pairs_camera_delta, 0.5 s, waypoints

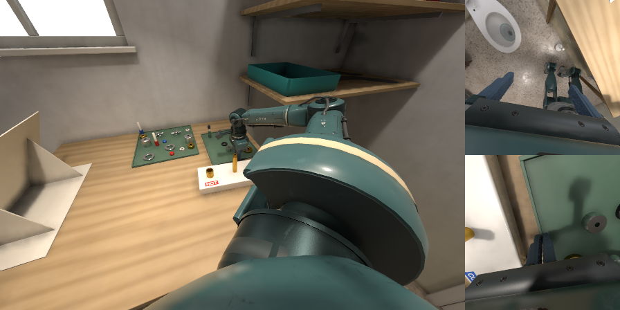R 24 15 741, 0 78 62, -33 -59 74, 5. L -380 232 -66, 0 79 61, 49 -53 69, 110. Base. Head -61 38. Camera 1305, 0 -79 -61

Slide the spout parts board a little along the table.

R: position x=+0 y=+0 z=-1 rotation rx=-0.5 ry=+0.4 rz=+0.3 grip=+14 | L: position x=+0 y=+0 z=+0 | base forward=+0 left=+0 turn_left=+0.0
